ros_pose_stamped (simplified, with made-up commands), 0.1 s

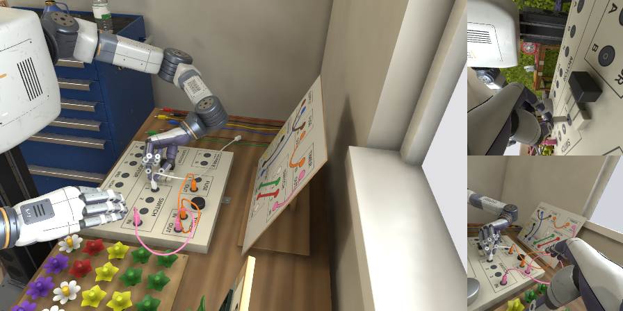R 463 -207 188, 4 56 -82, 67 60 44, 96, tips 15 -12 123, 21 106 124, 4 106 125, -13 107 122, -28 104 102. L 432 46 75, 1 -73 -68, 97 17 -17, 0, tips 15 -37 123, 19 -53 124, 6 -43 70, -10 -41 62, -21 -40 56. Base. Camera 850 -546 661, -26 76 -60, 94 34 2
right_pose: {position: {x: 0.4630, y: -0.2072, z: 0.1876}, orientation: {x: -0.348, y: -0.890, z: -0.283, w: 0.087}}
right_gripper: {position: 0.0960}
right_thumb: {thumb_x: 0.0149, thumb_y: -0.0121, thumb_z: 0.1231}
right_index: {index_x: 0.0211, index_y: 0.1057, index_z: 0.1242}
right_middle: {middle_x: 0.0040, middle_y: 0.1064, middle_z: 0.1253}
right_ring: {ring_x: -0.0125, ring_y: 0.1067, ring_z: 0.1216}
right_little: {little_x: -0.0281, little_y: 0.1044, little_z: 0.1022}
left_pose: {position: {x: 0.4322, y: 0.0457, z: 0.0751}, orientation: {x: 0.563, y: 0.723, z: -0.314, w: 0.249}}
left_gripper: {position: 0.0000}
left_thumb: {thumb_x: 0.0150, thumb_y: -0.0374, thumb_z: 0.1228}
left_index: {index_x: 0.0185, index_y: -0.0526, index_z: 0.1241}
left_middle: {middle_x: 0.0063, middle_y: -0.0435, middle_z: 0.0700}
left_ring: {ring_x: -0.0097, ring_y: -0.0407, ring_z: 0.0622}
left_little: {little_x: -0.0214, little_y: -0.0401, little_z: 0.0559}
base: {forward: 0.0000, left: 0.0000, turn_left: 0.000}

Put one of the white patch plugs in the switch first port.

right_pose: {position: {x: 0.4633, y: -0.2072, z: 0.1874}, orientation: {x: -0.348, y: -0.890, z: -0.283, w: 0.087}}
right_thumb: {thumb_x: 0.0149, thumb_y: -0.0120, thumb_z: 0.1231}
right_index: {index_x: 0.0211, index_y: 0.1056, index_z: 0.1242}
right_ring: {ring_x: -0.0126, ring_y: 0.1067, ring_z: 0.1216}
left_pose: {position: {x: 0.4329, y: 0.0466, z: 0.0705}, orientation: {x: 0.563, y: 0.723, z: -0.313, w: 0.249}}
left_gripper: {position: 0.0001}
left_thumb: {thumb_x: 0.0170, thumb_y: -0.0515, thumb_z: 0.1179}
left_index: {index_x: 0.0194, index_y: -0.0374, index_z: 0.1176}
left_middle: {middle_x: 0.0063, middle_y: -0.0435, middle_z: 0.0670}
left_ring: {ring_x: -0.0097, ring_y: -0.0407, ring_z: 0.0595}
left_little: {little_x: -0.0204, little_y: -0.0411, little_z: 0.0540}
base: {forward: 0.0000, left: -0.0001, turn_left: 0.000}
